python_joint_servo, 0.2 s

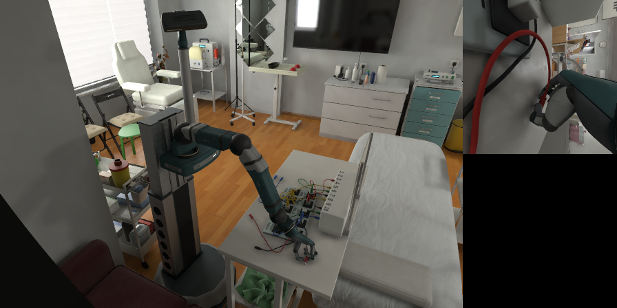R joints 3 77 74 -23 -52, 760 -49 850, 37 -49 -79, 80 59 1, 5, tips 17 32 105, 18 60 107, 7 45 63. Torso joints 796. Base. Camera 1026 -962 1915, -51 71 -49, 82 57 -3
arm.servo_j([0.046, 1.350, 1.298, -0.400, -0.910])
arm.gripper.move(0.005)
arm.move_thumb(0.017, 0.032, 0.105)
arm.move_index(0.018, 0.060, 0.107)
arm.move_middle(0.007, 0.045, 0.063)
torso.move(0.796)
base.move(0.000, 0.000, 0.000)

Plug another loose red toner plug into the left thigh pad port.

arm.servo_j([0.044, 1.355, 1.295, -0.397, -0.912])
arm.gripper.move(0.000)
arm.move_thumb(0.018, 0.036, 0.106)
arm.move_index(0.018, 0.056, 0.108)
arm.move_middle(0.007, 0.043, 0.074)
